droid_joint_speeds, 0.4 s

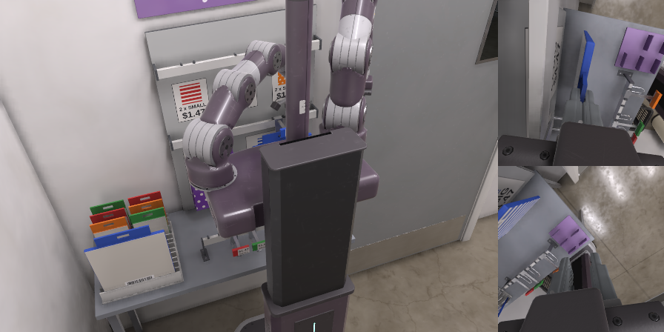R joints 37 5 18 127 0 30 -7, 279 -356 462, 0 0 -100, -49 -87 0, 26. L joints -48 59 11 61 -2 48 -40, 423 -201 342, 4 0 -100, -100 -1 -4, 5. Torso joints 890. Base. Camera -790 313 1184, 77 -20 -61, -30 -95 -6

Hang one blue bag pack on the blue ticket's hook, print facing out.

[0.00, 0.00, 0.00, 0.00, 0.00, 0.00, 0.00, 0.73, 0.01, 0.04, -0.01, -0.04, 0.00, 0.01, -0.01, 1.00, 0.000, 0.000, 0.000, 0.000]
